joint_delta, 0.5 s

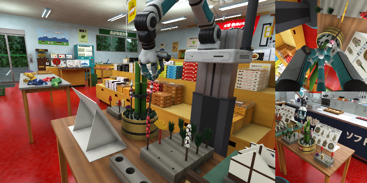R joints -8 49 80 -9 76 60, 586 34 1104, -40 -22 -89, 65 -75 -11, 10, tips 0 -13 145, 12 -4 146, 8 10 146, -8 11 145, -13 -4 146. Torso joints 887. Base. Camera 1084 579 1190, -58 -78 -22, -80 59 2

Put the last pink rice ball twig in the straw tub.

R506468560379481349507t500522484i467511472m479472472r519473474l534511471 B500500500
